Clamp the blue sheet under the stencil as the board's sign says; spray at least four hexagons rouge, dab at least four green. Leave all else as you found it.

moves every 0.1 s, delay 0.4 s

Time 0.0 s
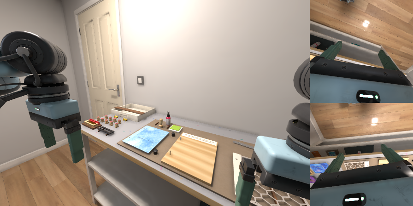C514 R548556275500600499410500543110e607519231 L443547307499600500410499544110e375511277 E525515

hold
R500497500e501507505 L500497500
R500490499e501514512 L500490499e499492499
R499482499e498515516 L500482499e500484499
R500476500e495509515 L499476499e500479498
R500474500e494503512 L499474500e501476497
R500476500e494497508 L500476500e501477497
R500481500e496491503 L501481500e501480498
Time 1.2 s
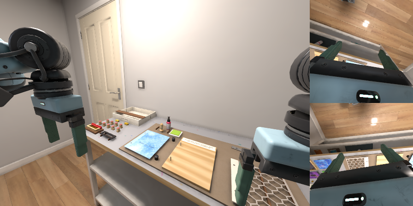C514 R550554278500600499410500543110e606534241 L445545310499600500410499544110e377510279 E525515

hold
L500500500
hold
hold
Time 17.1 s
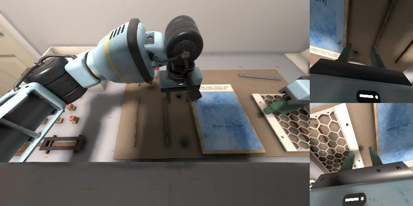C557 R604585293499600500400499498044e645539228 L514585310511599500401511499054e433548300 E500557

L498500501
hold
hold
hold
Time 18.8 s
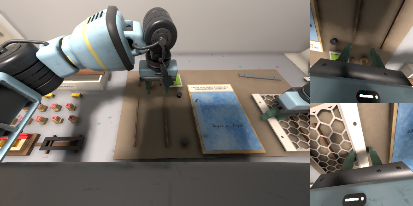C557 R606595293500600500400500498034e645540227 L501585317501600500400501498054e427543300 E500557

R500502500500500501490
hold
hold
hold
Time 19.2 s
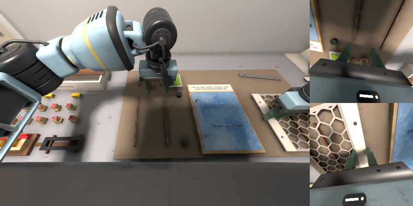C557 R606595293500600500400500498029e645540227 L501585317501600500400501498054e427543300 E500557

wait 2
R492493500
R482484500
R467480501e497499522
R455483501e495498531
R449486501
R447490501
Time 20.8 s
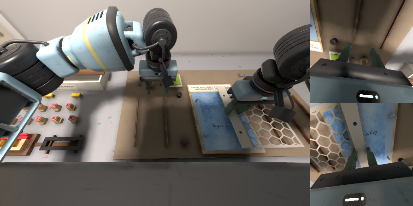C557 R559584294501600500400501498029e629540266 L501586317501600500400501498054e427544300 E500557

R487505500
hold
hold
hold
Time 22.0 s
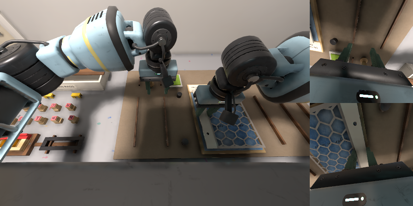C557 R542590295500600500400500498029e617544279 L501585317501600500400501498054e427543300 E500557

hold
R500500500500500501511
hold
hold
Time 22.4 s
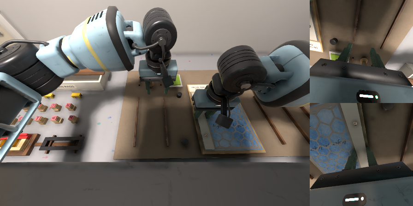C557 R542594295501600500400501498029e617545279 L501585317501600500400501498054e427543300 E500557

hold
R501499501
R508493505
R517486511500503500500
R530485519500513500500
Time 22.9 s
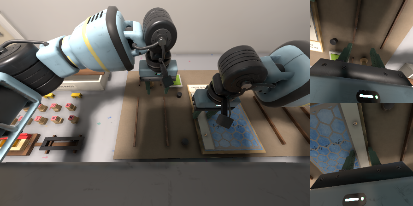C557 R542594295500600500400500498040e617545279 L501585317501600500400501498054e427543300 E500557

R539487526500523500500
R544491529500527500500e521492477
R545493529500528499500
R546495529500529499500
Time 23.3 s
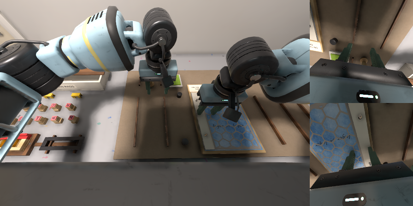C557 R550589299500600500400500506040e622543275 L501585317501600500400501498054e427543300 E500557

R546496529500529500497
R546498529500529500500
R545498529500529499500
R544499530500528499500
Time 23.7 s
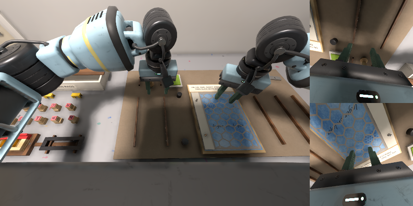C557 R569586312500600500411500546040e629541266 L501585317501600500400501498054e427544300 E500557

R544499530501528499500
R545500529501528499500e499495502
R545501529500528500500
R545502529500529500500
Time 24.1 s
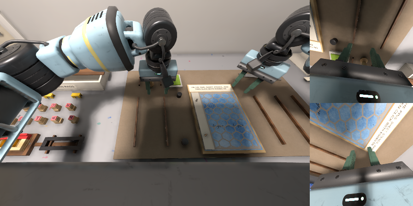C557 R588585324500600499439501579037e632541263 L501585317501600500400501498054e427544300 E500557

R544503530500528499500
R543505529501528499500
R540506527501525499500
R532508521500516499500
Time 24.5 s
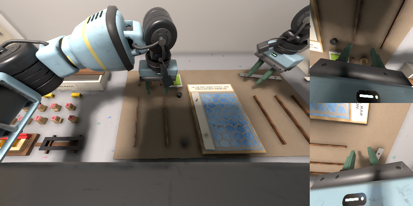C557 R608585337499600499478501598037e630539265 L501585317501600500400501498054e427543300 E500557

R521509515500506499500
R510506508
R503502503
R500500501 L500500500
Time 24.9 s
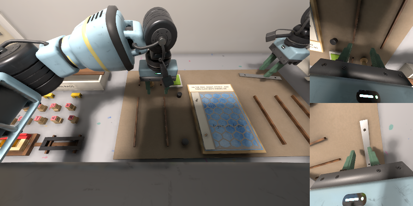C557 R625587348499600499513501599037e624540272 L501585317501600500400501498054e427543300 E500557

hold
R499501501
R499508501501500500500
R499516501
R500519500501500500500
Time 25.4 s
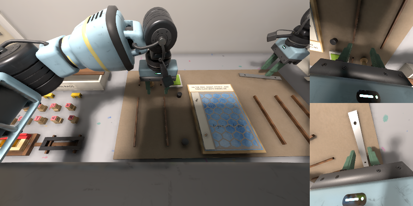C557 R628589350500600499513501599037e622540274 L501585317501600500400501498054e427543300 E500557

R499517501
R500510500
hold
R500501500500500500463
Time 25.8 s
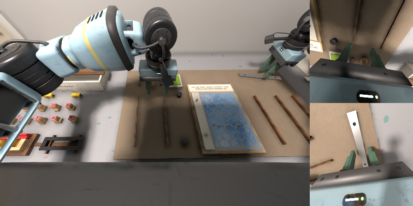C557 R628593350500600500513500599037e623542274 L501585317501600500400501498054e427543300 E500557

hold
hold
hold
hold
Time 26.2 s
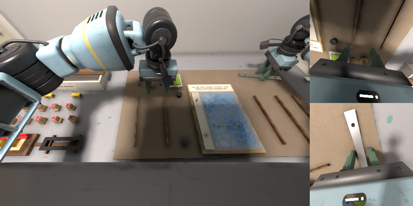C557 R628597350500600501513499599036e623543273 L501585317501600500400501498054e427543300 E500557

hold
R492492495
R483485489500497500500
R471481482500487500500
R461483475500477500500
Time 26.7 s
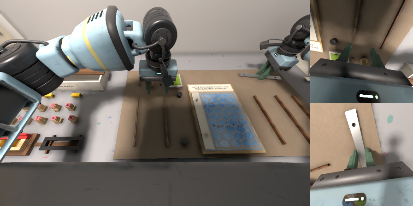C557 R627597350500600500513500599021e623543274 L501585317501600500400501498054e427543300 E500557

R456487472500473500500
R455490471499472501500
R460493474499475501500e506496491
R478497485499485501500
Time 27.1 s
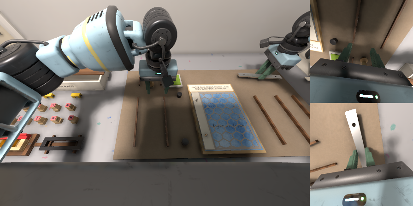C557 R618591344501600501500499600022e628542267 L501585317501600500400501498054e427543300 E500557

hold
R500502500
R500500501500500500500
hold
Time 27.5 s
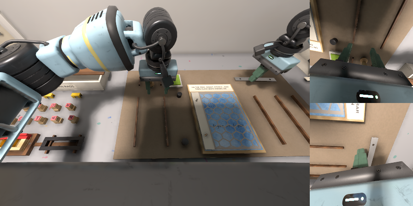C557 R601587333500600501464499593000e631541263 L501586317501600500400501498054e427544300 E500557

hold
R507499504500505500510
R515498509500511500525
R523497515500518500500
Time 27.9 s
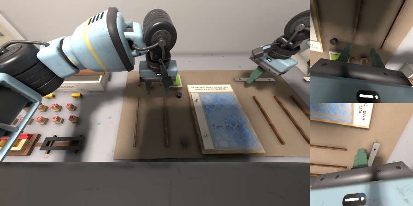C557 R601588333500600500462500593000e631541263 L501586317501600500400501498054e427544300 E500557

R528497518499521500516
R530499519499521500500
R528503518500519500500
R521507514501512499500
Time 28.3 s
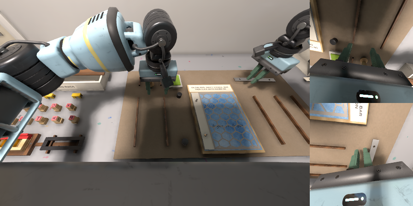C557 R605587336500600500473500596025e630541264 L501586317501600500400501498054e427544300 E500557

R513510509
R506507504
R502503501500500500500
hold
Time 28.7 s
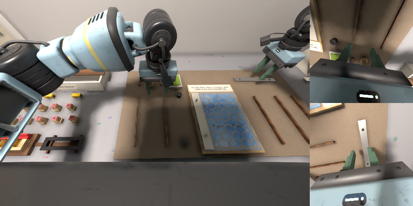C557 R617587344500600500502500600036e627541269 L501586317501600500400501498054e427544300 E500557

hold
R499508500500499500500
R499516500
R500519500
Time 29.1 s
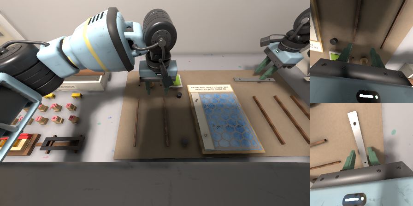C557 R619590345500600500504500600036e627542269 L501586317501600500400501498054e427544300 E500557

R500516501
R500510500
hold
hold
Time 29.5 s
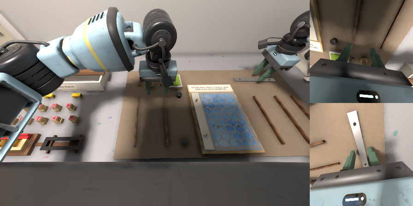C557 R619594345500600500503500600036e627544269 L501586317501600500400501498054e427544300 E500557

R500500500500500500464
hold
hold
hold
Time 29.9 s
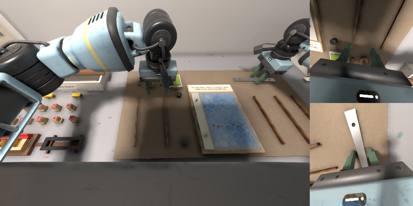C557 R619597345500600500503500600036e627545269 L501586317501600500400501498054e427544300 E500557

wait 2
R495490497500499500500
R489480493500497500500
R478475486500489500500
R467478478500479500500
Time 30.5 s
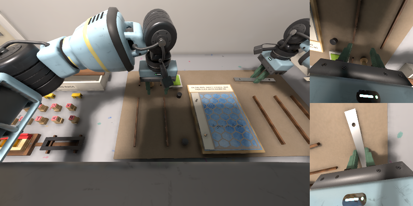C557 R619597345500600500503500600021e627545269 L501586317501600500400501498054e427544300 E500557

R461482474500474500500
R459486473499473501500
R458490473499473501500e503495496
R457493472499473500500e502496497
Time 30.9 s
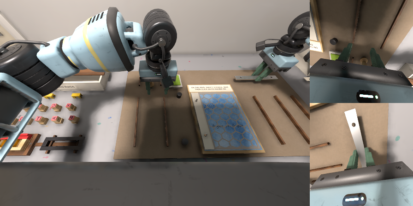C557 R612590341501600500491500600021e629542266 L501586317501600500400501498054e427544300 E500557

R457495472499473500500e500497500
R456496472499472501500
R456497472500472501500
R456498472500473500500
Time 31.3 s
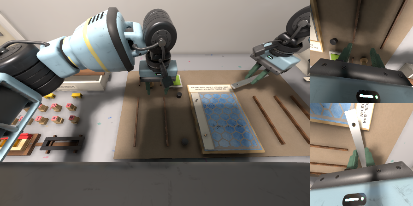C557 R595584329500600500453500588021e631541263 L501586317501600500400501498054e427544300 E500557

R457499472499473500500
R457500472499473500500
R457501472500473501500e486500517
R457502472500474501500e484500519
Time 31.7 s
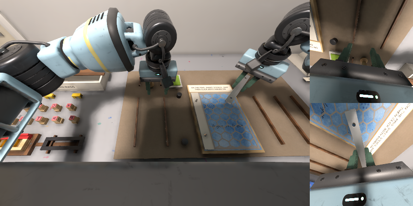C557 R576583317500600500421500562021e630541265 L501586317501600500400501498054e427544300 E500557

R458503473500474501500e480499521
R461505474499476500500
R470506480499485500500
R479507486
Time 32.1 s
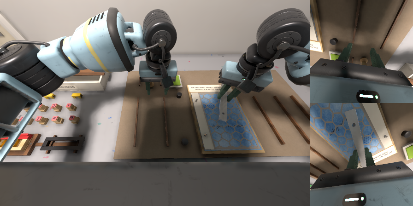C557 R557583305500600500403500525021e624541272 L501586317501600500400501498054e427544300 E500557

R489505493
hold
hold
hold
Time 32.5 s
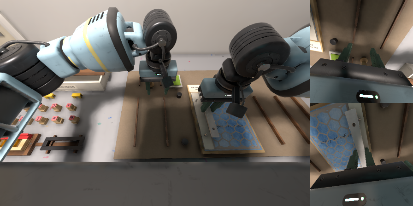C557 R543585295501600499400501497021e616542280 L501586317501600500400501498054e427544300 E500557

R502504501501500501500
R503508501502501502500
R503511501
R501511501
